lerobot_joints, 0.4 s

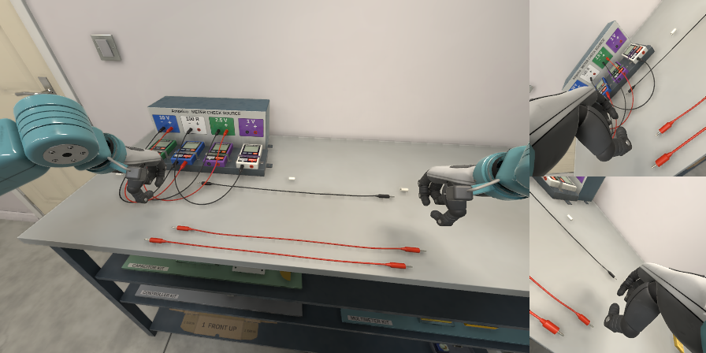R joints 106 68 -83 126 64 -83 57, 506 -295 113, 0 -9 -100, 100 -2 0, 9, tips 18 30 106, 18 65 107, 6 43 74. L joints 86 65 -58 126 60 -91 53, 506 289 114, 0 9 -100, -100 0 0, 10, tips 18 -30 106, 18 -65 107, 6 -43 74. Torso joints 215. Base. Head 6 38. Camera 193 8 421, 79 8 -61, 10 -100 0
{"right_j1.pos": 106.2, "right_j2.pos": 68.1, "right_j3.pos": -82.6, "right_j4.pos": 125.7, "right_j5.pos": 64.0, "right_j6.pos": -82.6, "right_j7.pos": 57.5, "right_grip.pos": 9, "right_thumb_x.pos": 17.7, "right_thumb_y.pos": 29.9, "right_thumb_z.pos": 106.0, "right_index_x.pos": 17.6, "right_index_y.pos": 64.6, "right_index_z.pos": 107.4, "right_middle_x.pos": 6.1, "right_middle_y.pos": 43.2, "right_middle_z.pos": 74.2, "left_j1.pos": 85.6, "left_j2.pos": 64.6, "left_j3.pos": -58.4, "left_j4.pos": 125.9, "left_j5.pos": 60.3, "left_j6.pos": -90.7, "left_j7.pos": 52.6, "left_grip.pos": 10, "left_thumb_x.pos": 18.1, "left_thumb_y.pos": -29.6, "left_thumb_z.pos": 106.2, "left_index_x.pos": 17.7, "left_index_y.pos": -65.1, "left_index_z.pos": 107.3, "left_middle_x.pos": 6.1, "left_middle_y.pos": -43.1, "left_middle_z.pos": 74.3, "t1.pos": 215.0, "forward.pos": 0.0, "left.pos": 0.0, "turn_left.pos": 0.0, "pan.pos": 5.7, "tilt.pos": 37.7}

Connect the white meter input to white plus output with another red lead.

{"right_j1.pos": 106.1, "right_j2.pos": 67.8, "right_j3.pos": -82.6, "right_j4.pos": 125.5, "right_j5.pos": 63.9, "right_j6.pos": -82.7, "right_j7.pos": 57.4, "right_grip.pos": 10, "right_thumb_x.pos": 17.9, "right_thumb_y.pos": 29.8, "right_thumb_z.pos": 106.0, "right_index_x.pos": 18.4, "right_index_y.pos": 64.2, "right_index_z.pos": 107.5, "right_middle_x.pos": 5.7, "right_middle_y.pos": 43.1, "right_middle_z.pos": 73.6, "left_j1.pos": 85.6, "left_j2.pos": 64.5, "left_j3.pos": -58.4, "left_j4.pos": 125.6, "left_j5.pos": 60.3, "left_j6.pos": -90.5, "left_j7.pos": 52.4, "left_grip.pos": 10, "left_thumb_x.pos": 18.0, "left_thumb_y.pos": -29.6, "left_thumb_z.pos": 106.2, "left_index_x.pos": 17.5, "left_index_y.pos": -64.3, "left_index_z.pos": 107.1, "left_middle_x.pos": 6.0, "left_middle_y.pos": -43.3, "left_middle_z.pos": 74.5, "t1.pos": 214.9, "forward.pos": -23.7, "left.pos": -23.5, "turn_left.pos": 0.0, "pan.pos": 5.7, "tilt.pos": 37.7}
